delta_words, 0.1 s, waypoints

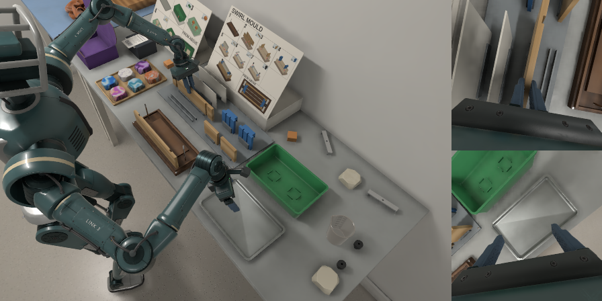R 27 949 536, 33 94 6, 18 0 -98, 98. L -149 1013 1098, 23 93 -28, -78 0 -63, 12. Base. Camera 1087, 0 80 60, 100 -1 0

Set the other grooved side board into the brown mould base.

R right 0 ccw 1 L left 10 up 69 near 30 close 12 B500500500
